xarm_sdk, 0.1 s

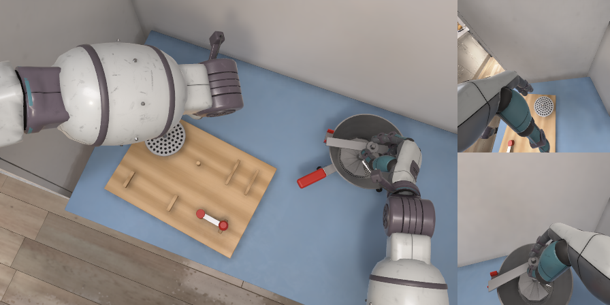R 917 -410 166, 26 51 -82, 91 -41 4, 7, tips 21 39 152, 31 78 155, 9 56 79. L 768 23 289, 25 -7 -97, 46 -87 18, 119, tips 21 14 152, 30 -130 154, 6 -130 154. Base. Camera 504 -222 1156, 24 12 -96, 45 -89 0
right.set_servo_cartesian([916.7, -409.8, 166.0, 177.3, -35.2, 67.5])
right.set_gripper_position(51)
right.move_thumb(21.1, 39.4, 152.4)
right.move_index(31.1, 77.8, 154.7)
right.move_middle(9.0, 56.0, 78.8)
left.set_servo_cartesian([768.5, 23.0, 288.5, 169.4, -10.6, 30.0])
left.set_gripper_position(850)
left.move_thumb(21.4, 13.5, 151.9)
left.move_index(29.9, -129.6, 153.6)
left.move_middle(5.8, -130.1, 154.5)
base.move(0.0, 0.0, 0.0)

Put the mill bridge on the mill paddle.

right.set_servo_cartesian([916.2, -409.8, 166.5, 177.3, -35.1, 67.5])
right.set_gripper_position(0)
right.move_thumb(24.9, 69.2, 140.9)
right.move_index(28.8, 48.2, 141.9)
right.move_middle(9.0, 55.4, 79.4)
left.set_servo_cartesian([768.1, 23.2, 289.2, 169.4, -10.7, 30.0])
base.move(0.1, 0.0, 0.0)
